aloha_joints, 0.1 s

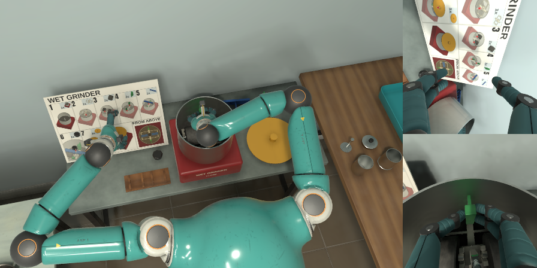R joints 132 40 -87 117 -123 95 17, 537 8 214, 74 -8 -67, -4 -100 7, 13, tips 0 -15 145, 12 15 146, -12 15 146. L joints 136 119 -96 137 -104 48 52, 508 310 269, 73 -20 -65, 66 1 75, 81, tips 0 50 145, 12 -49 147, -12 -49 147. Torso joints 356. Base. Camera -155 161 1402, 45 -10 -89, -19 -98 1
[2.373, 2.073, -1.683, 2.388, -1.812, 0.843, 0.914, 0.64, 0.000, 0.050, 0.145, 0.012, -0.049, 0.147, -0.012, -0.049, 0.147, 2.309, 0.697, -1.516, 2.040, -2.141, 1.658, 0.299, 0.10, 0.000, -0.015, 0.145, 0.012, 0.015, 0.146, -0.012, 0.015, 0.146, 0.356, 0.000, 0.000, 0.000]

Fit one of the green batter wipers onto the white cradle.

[2.373, 2.074, -1.683, 2.388, -1.812, 0.843, 0.915, 0.65, 0.000, 0.050, 0.145, 0.012, -0.049, 0.147, -0.012, -0.049, 0.147, 2.309, 0.697, -1.516, 2.040, -2.140, 1.658, 0.299, 0.12, 0.000, -0.017, 0.144, 0.012, 0.017, 0.146, -0.012, 0.017, 0.146, 0.356, 0.000, 0.000, 0.000]
